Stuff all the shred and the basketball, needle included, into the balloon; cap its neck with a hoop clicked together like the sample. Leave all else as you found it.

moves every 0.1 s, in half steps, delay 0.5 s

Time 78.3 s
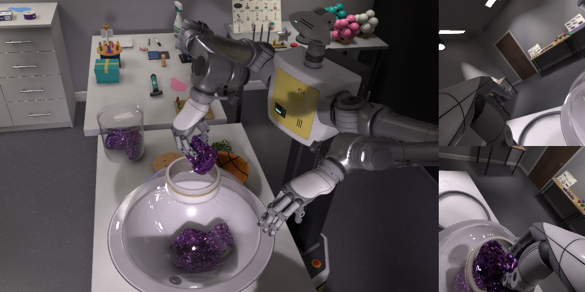C538 R494671457520596517423526442018t515527635i525562636m507561636r489555632e486629552 L546672401469593478575538554104t509510633i525388635m506387635r489387631e667639438

R500588504
R500582504
R500572504e495542492
R502552504e499526494
R502530504
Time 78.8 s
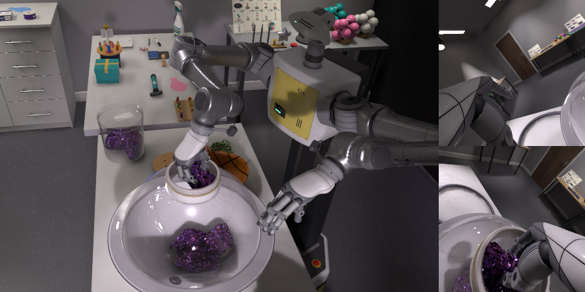C538 R494695456520597516423526441018t515527635i525562636m507561636r489555632e480643551 L546672402469593478575538554104t509510633i525388635m506387635r489387631e667639438

R502512504
hold
hold
hold
hold
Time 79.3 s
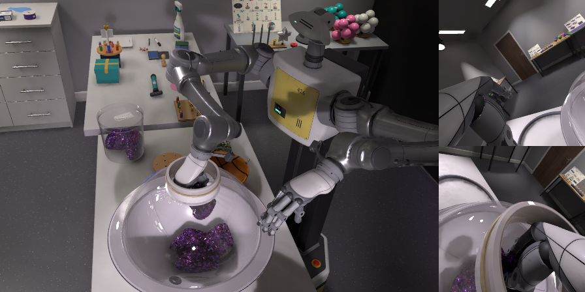C538 R494713456520597516423526441018t515527635i525562636m507561636r489555632e478651551 L546672402469593478575538554104t509510633i525388635m506387635r489387631e667639438

hold
R499496506
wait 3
Rt501504499i500501500m500501500r499503500
Rt499492500i501516501m500517502r499518502
Rt497479499i500531500m500534500r500538501
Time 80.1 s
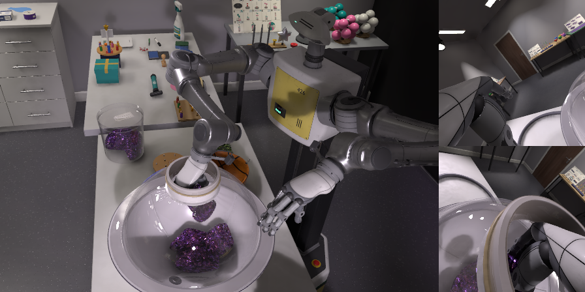C538 R494714457520597516423526441018t515527635i525562636m507561636r489555632e478652551 L546672402469593478575538554104t509510633i525388635m506387635r489387631e667639438

Rt496476498i499534498m499535498r500538499
Rt497480498i499526497m499525497
Rt499491499i499511498m500511498r500512497
Rm500503500r500506499
hold
hold
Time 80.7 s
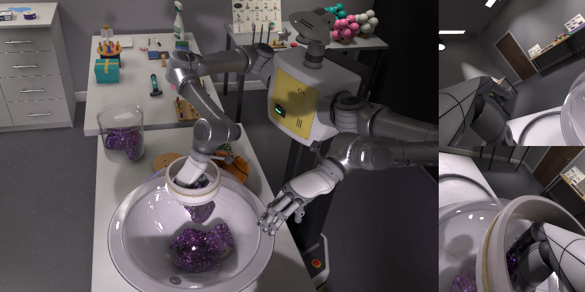C538 R494714457520597516423526441054t512514635i526584637m507585637r488582635e478652551 L546672402469593478575538554104t509510633i525388635m506387635r489387631e667639438

hold
hold
R500478504t500501500i500497501
R500458504t501505500i500494500m500496500r500497499
R502444504t501508500i500491500m500493500r500494499
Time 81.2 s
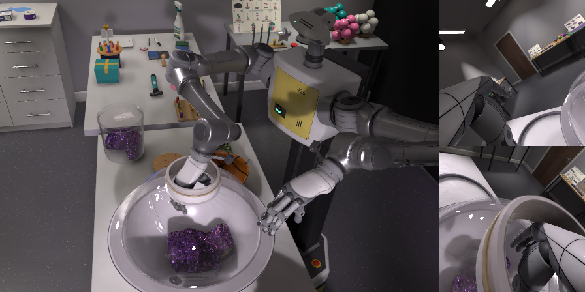C538 R494714457520597516423526441085t510500634i524602635m506602635r488602632e478652551 L546672402469593478575538554104t509510633i525388635m506387635r489387631e667639438

R502440504t502510500i500490500m500490500r500491500
R498420504500500500500t501505500i500495500m500495500
R496400502t501505500i500496500m500496499r500495500
R498390502t500503500m500499500r500496500e524442496
R497388506t500510500i500494500m500497500e526440498
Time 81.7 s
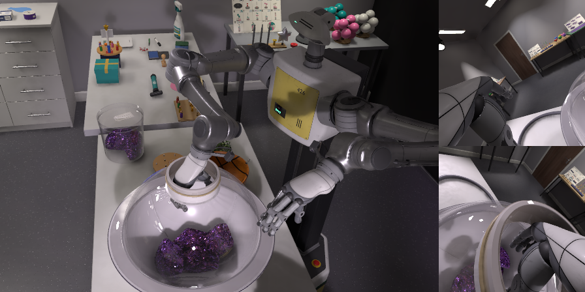C538 R494709457520597516423526441079t511503634i524597635m506599635r488599631e478648552 L546672402469593478575538554104t509510633i525388635m506387635r489387631e667639438

R492390517500496502500t501517499i500490500m500495500r500499500e517446510
R483406535500494502500t500499500i500501500m500499500e502458526
R463438561498490502500e471478554
R449476584498486502500e449496578
R440498595498484502500e440510591
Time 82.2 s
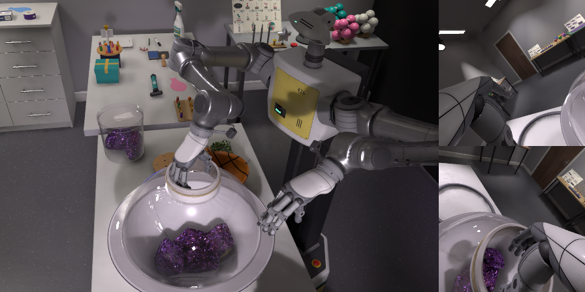C538 R494686457521597516423526441060t512512634i524589635m506590635r488590631e482635553 L546672402469593478575538554104t509510633i525388635m506387635r489387631e667639438

R440508595498484502500e444516594
R444514594498484502500e450520594
R446516594498484502500e456524597
R444514594498484502500e463522599
R442514595498484502500
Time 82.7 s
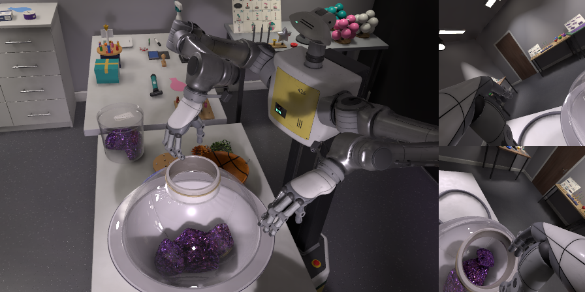C538 R486670470517597516428523434058t513513634i524588635m506588635r488589631e474630570 L546672402469593478575538554104t509510633i525388635m506387635r489387631e667639438

R442518595498484502500
R444522594500484500500
R444522594500486500500
R444524592500486500500
R446528592500486500500e502520595
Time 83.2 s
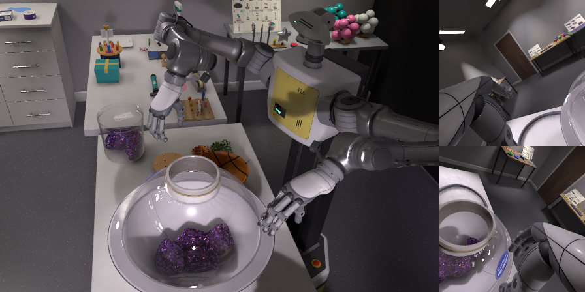C538 R470674494512598515438519424059t512513634i524589635m506588635r488589631e463635597 L546672401469593478575538554104t509510633i525388635m506387635r489387631e667639438

R446530592500486500500
R448532590500486500500
R446534590500486502500
R446540590500488500500
R448542588500488500500
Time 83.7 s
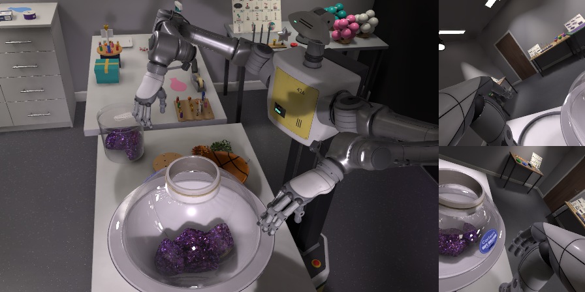C538 R455680518509598515449517416059t512513634i524589635m506588635r488589631e460641623 L546672402469593478575538554104t509510633i525388635m506387635r489387631e667639438

R450542586502488500500
R450544586502488500500
R450546586502488500500e522508550
R452546586502488500500
R452546586502488498500
